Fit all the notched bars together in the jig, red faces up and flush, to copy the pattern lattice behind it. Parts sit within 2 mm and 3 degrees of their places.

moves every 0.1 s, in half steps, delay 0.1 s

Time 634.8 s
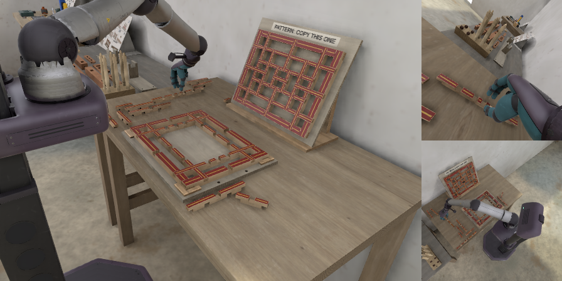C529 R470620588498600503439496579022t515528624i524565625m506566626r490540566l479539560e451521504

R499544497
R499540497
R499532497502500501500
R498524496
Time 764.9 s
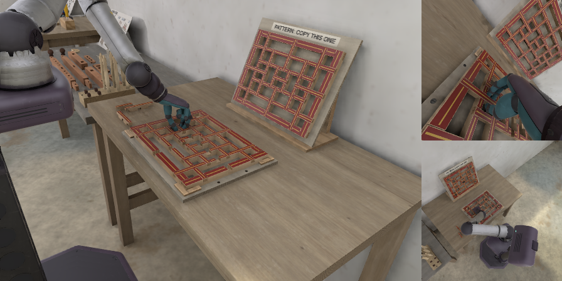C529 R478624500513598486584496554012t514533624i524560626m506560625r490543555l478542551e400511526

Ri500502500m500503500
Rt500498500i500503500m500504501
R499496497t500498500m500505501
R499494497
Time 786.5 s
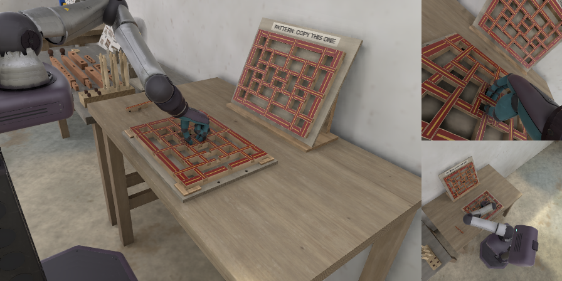C529 R493623479504600501584496555018t514529624i524563625m506561624r490542556l478542551e425532522

hold
Rm500504501
R499500497m500502501
hold
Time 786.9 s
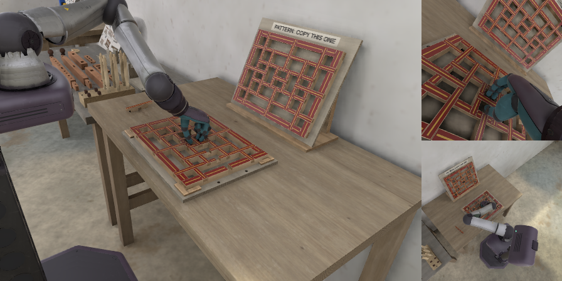C529 R493623479503600501583496555020t514529624i524564625m506566626r490542556l478542551e425532523

hold
Rm499501500
R498496499t500499500i500502500m500502500r500499502l500499501
R494476503500498500500t501499500r500497503l501498505
R484454516500492500500i500501500r500499506l500499503
R456452544500472500500m500499500r500499504l501498505e456468512
R429464572500450500500l500499504e434478522
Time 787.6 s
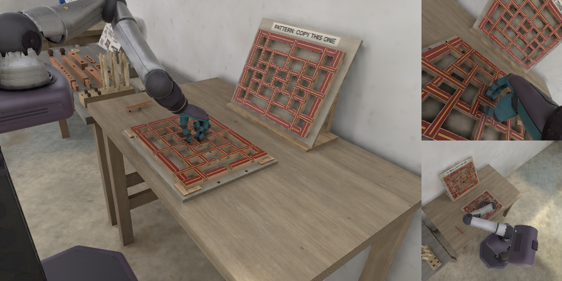C529 R492618481503600502582496557023t515528624i524565625m506568626r490540561l478541555e421527524

R407482594500432500500m500498499r500500502e423490525
R396490604502424501500r500500502l500500502e416492526
R394496608502422501500r500500502e414496522
R391498608502422501500r500500502e409498517
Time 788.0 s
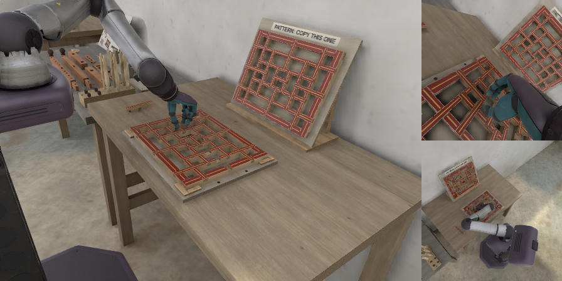C529 R476615496503600502555496583022t515528624i524565625m506566625r490540564l478539559e407526528

R393500609502422501500r500500502e406496515
R392500611502422501500e404498510
R392500611502422501500e407498504
R391500608501422503500e409498501
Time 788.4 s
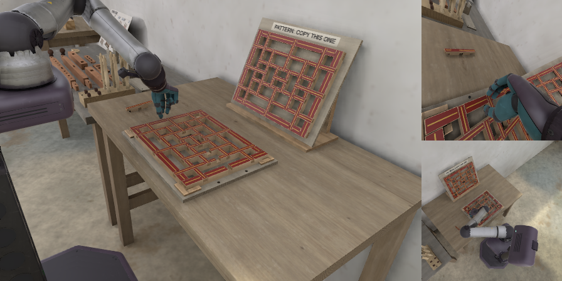C529 R461615513502600503519496598022t515528624i524565625m506565625r490540566l478539559e395525529

R391500608501422503500e414500497
R394500608502422501500e421502494
R398504605502424501500e426506492
R405510597502432501500e438510492
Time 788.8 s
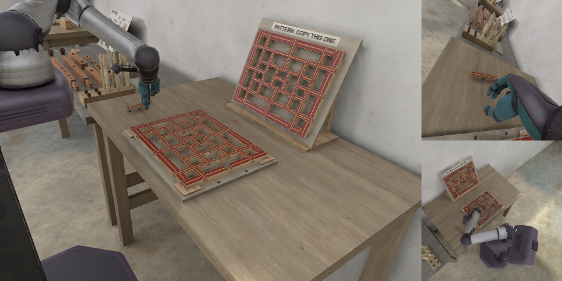C529 R440615534499600504468496595022t515528624i524565625m506565625r490540566l478539559e377526529

R420516579502450501500e451514493
R442520557502470501500
R466516531
R485510514
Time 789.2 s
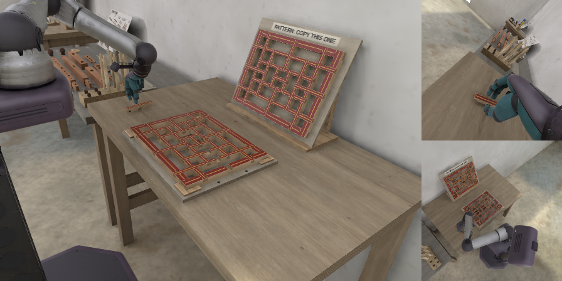C529 R428618547498600503443496582022t515528624i524565625m506565625r490540566l478539559e370527528

R496504502500498500500
hold
R499500497500500500500
hold
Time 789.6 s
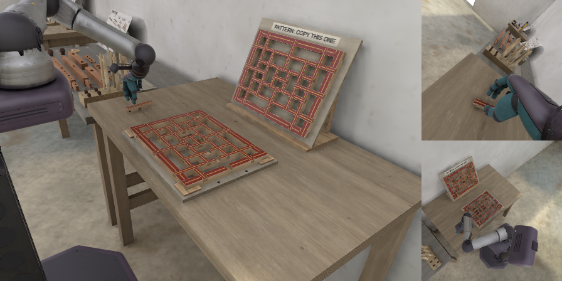C529 R427619549498600503442496581022t515528624i524565625m506565625r490540566l478539559e370528528

hold
hold
R504512498500486500500
R506524497500474500500
R506534497500474500500
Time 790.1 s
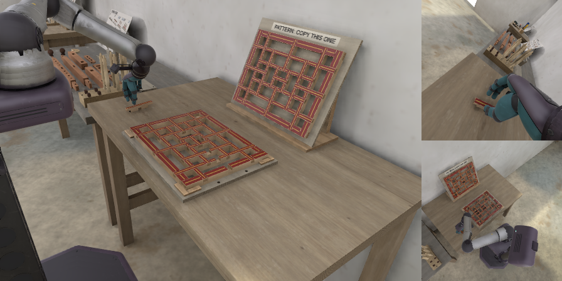C529 R427620549498600503439496579022t515528624i524565625m506565625r490540566l478539559e370528528

R504532498
R500526496
R499518497
R499510497
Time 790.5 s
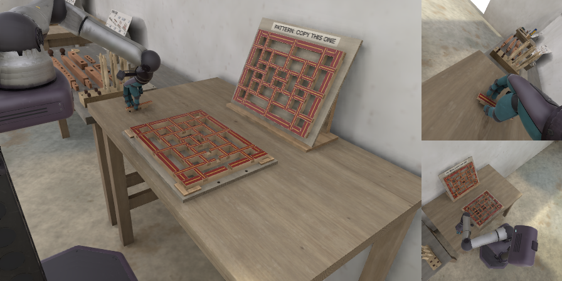C529 R427626548497600503432496573022t515528624i524565625m506565625r490540566l478539559e374533529

Rt500505500i500496500m500496500
hold
Rt500505500i500495500m500496500
Rt500504500i500495500m500496500
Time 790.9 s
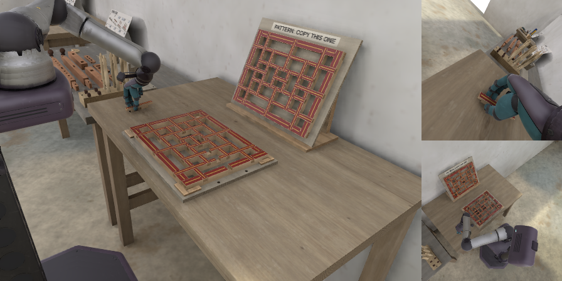C529 R428627548497600503432496573014t515533624i524562625m506562625r490540566l478539559e374534529

Rt500504500i500495500m500496500
Rt500501500i500499500m500501500
Rt500506498i499498499m500499499
Rt501511496i499496498m500497498r500500497l501500498
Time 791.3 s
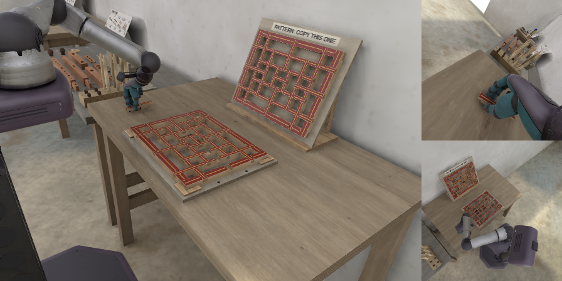C529 R428627548497600503432496573011t515534625i524560626m506561625r490540566l478539559e374534529

R499496497t501513496i499494498m500494498
R499472497i499493498r500500497l501501497e492492498
R504446493500502500500r500500497e489474496
R524428470498518499500r500500497l500500498e496458495
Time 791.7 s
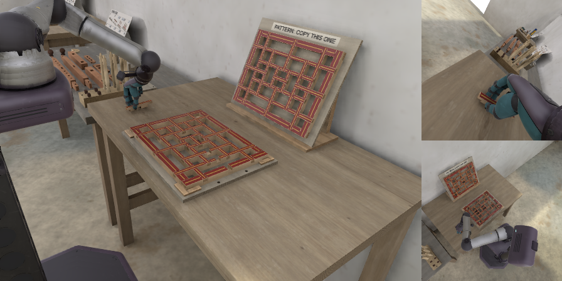C529 R428623548498600503432496573009t515535624i524559625m506560625r490540562l479540556e373532529

R550428441498536499500t502512496r500500497l500500498e513456498
R577448410497552498500e533468503
R592472392495560497500r500501497l500501498e554484506
R600488382494564499500e574496508
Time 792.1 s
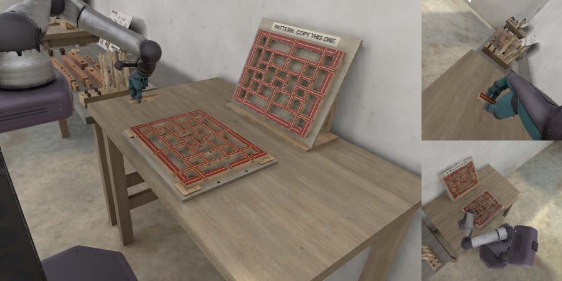C529 R436614539499600502449498586009t515535624i524559626m506560625r490540559l479540554e375527529

R604496380494566499500e587502506
R606498376492568498500r499501499l500501498e593506503
R606500376492568498500e598510499
R605498378492568498500e601508493
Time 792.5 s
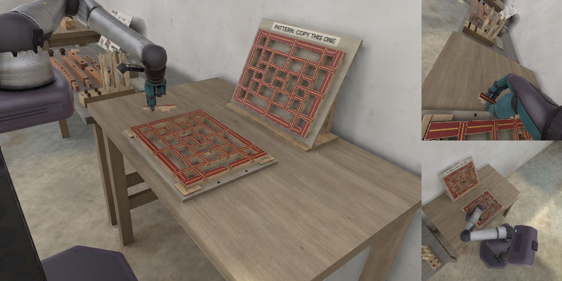C529 R454614519500600498485502599009t515535624i524559626m506560625r490541557l478541552e389527530

R605498378494566499500r500501499e606510487
R605498378493566500500e608512481
R606500376493566500500e609512475
R608500377493568500500e605512470
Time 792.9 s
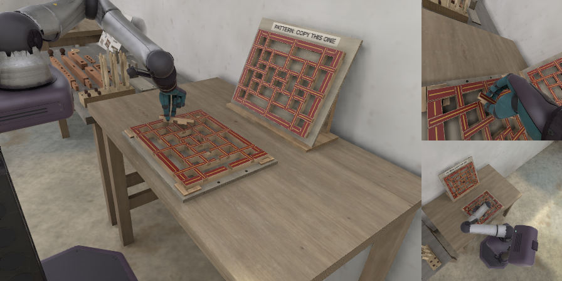C529 R474614496498600494528506596009t515535624i524559626m506560625r490542556l478542551e412529527

R607500379495568501500e603508465
R607498379494568503500e600510458
R607498379494566503500e600510451
R602502383494564503500e591514451
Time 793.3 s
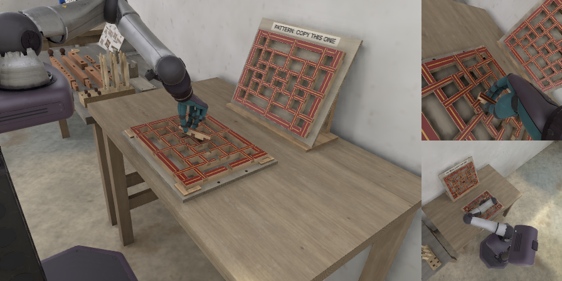C529 R492614475493599492563510577009t515535624i524559626m506560625r490542556l478542551e430530520

R593508390496558502500e585512449
R574514411496540502500e571516453
R554516434e554520462
R530514464497508501500
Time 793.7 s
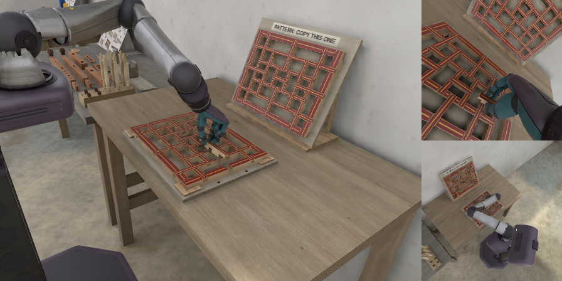C529 R505615461489599493580513558009t515535624i524559626m506560625r490542556l478542551e441532513

R514508483
hold
hold
R498500499
hold
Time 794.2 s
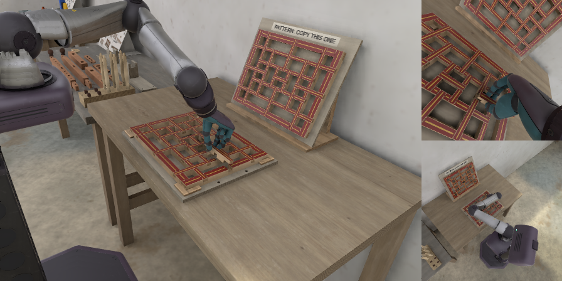C529 R508617458489599492581514556009t515535624i524559626m506560625r490542556l478542551e445534510

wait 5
R498500499
hold
hold
R497506498503502499500
R498512496504506498500
R498518496
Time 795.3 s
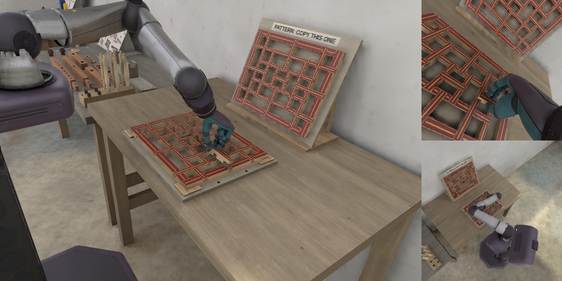C529 R507618458489599493582513556009t515535624i524559626m506560625r490542556l478542551e445534510

R498520496
R498516499
R500514500
R502508501502498501500
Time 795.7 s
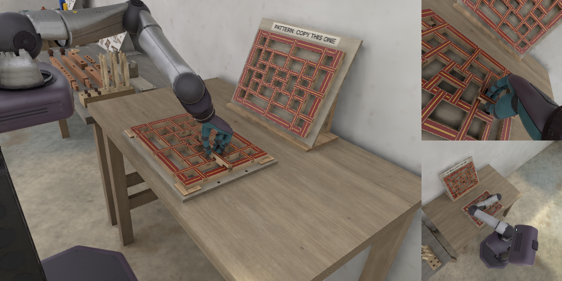C529 R507621458489599494583512555009t515535624i524559626m506560625r490542556l478542551e445536510

R502504501502496501500
R503502502500494500500
R503502502502494497500
R498502499509498489500
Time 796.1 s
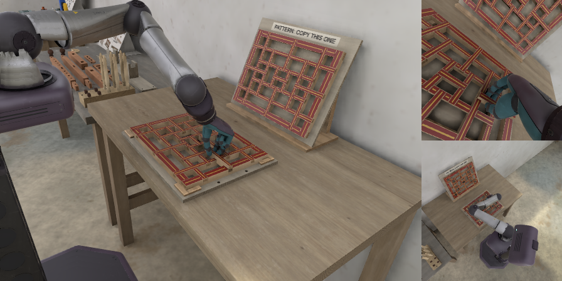C529 R508622458490599494581512557009t515535624i524559626m506560625r490542556l478542551e446536509

R493502496516502479500e508504493
R491506495518506476500e509508492
R492508493515506478500
R494510494
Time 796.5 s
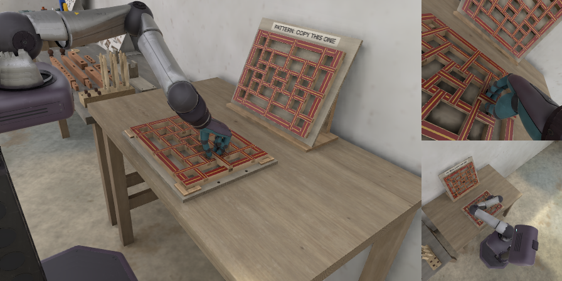C529 R508623458501600503583497556009t515535624i524559626m506560625r490542556l478542551e447537508

R496508495
R497506498
Rt502509497i499495498m500496498r500501500
Rt501503499i500498499m500499499
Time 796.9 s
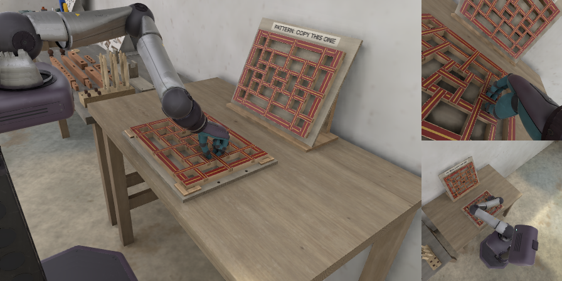C529 R507624458504600504583494555009t515535624i524559626m506560625r490542556l478542551e448538508

Rt500499500i500501500m500501500r500499500
Rt500497500i500503500m500503500r500499500
hold
Rt500498500
Rt500497500i500502500m500504501
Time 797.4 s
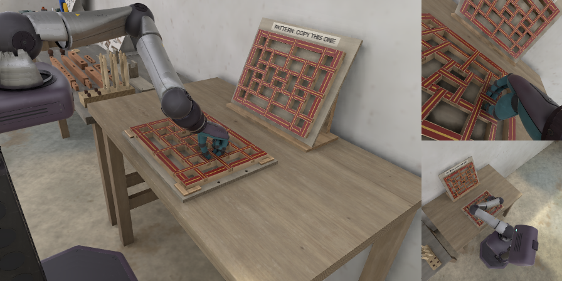C529 R507624457504600504583494555015t515532624i524563625m506562624r490542556l478542551e448538508

R500496500t500498500m500504501
R500492500m500504501
Rm500504501
Ri500501500m500501500r500500501l500500501
